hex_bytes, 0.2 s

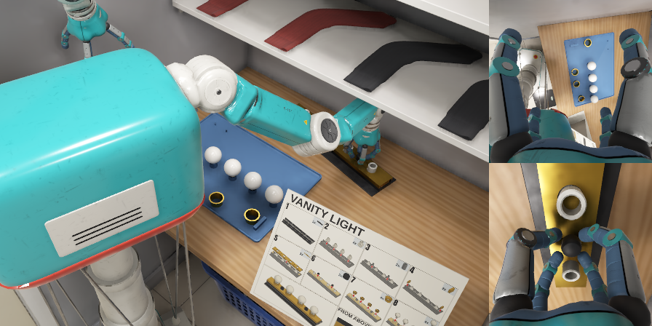R 374 1105 1057, 1 100 0, 99 -1 -13, 31, tips 0 -23 123, 22 0 123, 0 22 123, -22 0 123. L -311 647 942, 0 93 37, 4 -37 93, 126, tips 0 73 123, 73 0 123, 0 -73 123, -73 0 123. Base. Camera 1157, 1 73 68, 100 -2 0

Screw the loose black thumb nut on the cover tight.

7FB8028038157DF801C0C800800800800800800800800800800800800800800800800800800000800800800800800800800800800800800800800800800
